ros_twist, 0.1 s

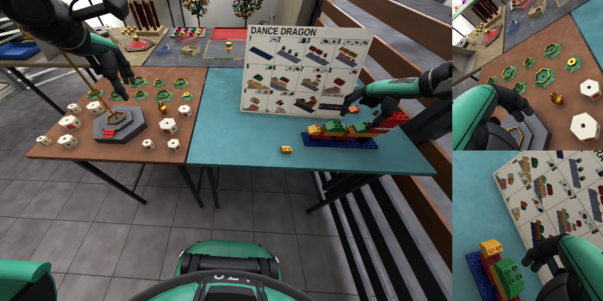R 513 -361 913, -1 -1 -100, 83 56 -1, 59, tips 15 10 124, 24 83 126, 7 84 125, -10 40 64, -22 40 58. L 513 286 1000, 0 1 -100, -96 -27 0, 60, tips 15 -9 125, 23 -84 126, 6 -84 125, -10 -41 66, -22 -39 60. Base. Head 3 44. Camera 162 4 1225, 57 4 -82, 5 -100 -1

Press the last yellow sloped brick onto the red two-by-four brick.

right_twist: {linear: {x: -0.039, y: 0.209, z: -0.078}, angular: {x: 0.01, y: 0.00, z: 1.16}}
right_gripper: {position: 0.059}
right_thumb: {thumb_x: 0.000, thumb_y: 0.000, thumb_z: 0.000}
right_index: {index_x: 0.000, index_y: 0.000, index_z: 0.000}
right_middle: {middle_x: 0.000, middle_y: 0.000, middle_z: 0.000}
right_ring: {ring_x: 0.000, ring_y: 0.000, ring_z: 0.000}
right_little: {little_x: 0.000, little_y: 0.000, little_z: 0.000}
left_twist: {linear: {x: 0.000, y: 0.000, z: 0.000}, angular: {x: 0.00, y: 0.00, z: 0.00}}
left_gripper: {position: 0.060}
left_thumb: {thumb_x: 0.000, thumb_y: 0.000, thumb_z: 0.000}
left_index: {index_x: 0.000, index_y: 0.000, index_z: 0.000}
left_middle: {middle_x: 0.000, middle_y: 0.000, middle_z: 0.000}
left_ring: {ring_x: 0.000, ring_y: 0.000, ring_z: 0.000}
left_little: {little_x: 0.000, little_y: 0.000, little_z: 0.000}
cmd_vel: {linear: {x: 0.000, y: 0.000}, angular: {z: 0.00}}
head: {pan: 0.00, tilt: 0.00}
